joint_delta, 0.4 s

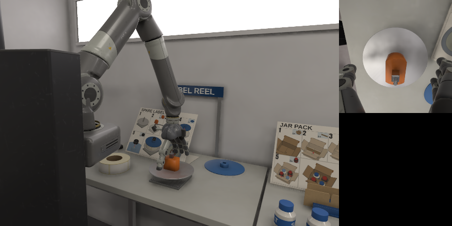R joints 19 33 -10 126 10 25 -37, 433 -202 96, 1 1 -100, 98 -22 0, 152, tips 0 -111 163, 30 109 167, 0 114 164, -30 109 167. Torso joints 916. Base. Camera -520 -443 484, 95 25 -17, 26 -96 2

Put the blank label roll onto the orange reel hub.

R498498499502500501501500t500500501i500504496m500500499r500504496
